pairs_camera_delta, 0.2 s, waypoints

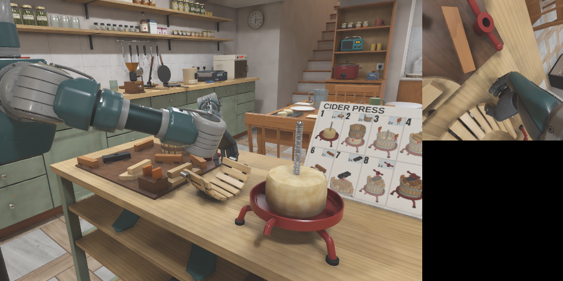R 34 90 991, -2 92 -39, 56 33 76, 28, tips 15 25 124, 21 69 126, 4 68 125, -13 69 121, -28 71 109. Base. Camera 414, -3 -96 -28

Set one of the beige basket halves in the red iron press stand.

position x=+0 y=+2 z=-3 rotation rx=+0.0 ry=-0.1 rz=+0.0 grip=+1 thumb thumb_x=+0 thumb_y=+0 thumb_z=+0 index index_x=+0 index_y=+0 index_z=+0 middle middle_x=+0 middle_y=+0 middle_z=+0 ring ring_x=+0 ring_y=+0 ring_z=+0 little little_x=+0 little_y=+0 little_z=+0 | base forward=+0 left=+0 turn_left=+0.0
